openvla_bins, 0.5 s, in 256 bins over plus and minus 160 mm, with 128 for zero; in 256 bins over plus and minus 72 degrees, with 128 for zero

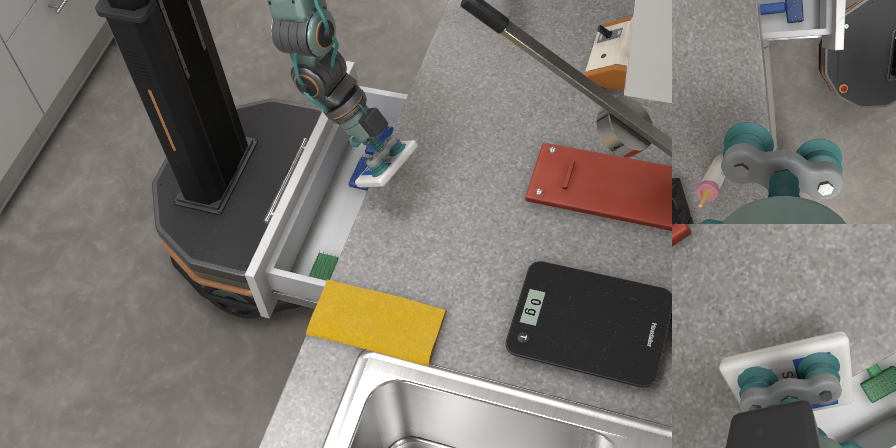R 87 -103 1698, 60 71 38, -60 71 -38, 0. L 108 -494 1758, 12 60 79, -77 -44 45, 40. Camera 1407, -14 -57 -81

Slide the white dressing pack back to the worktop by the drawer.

151 95 151 156 131 150 0 128 128 128 128 128 128 255
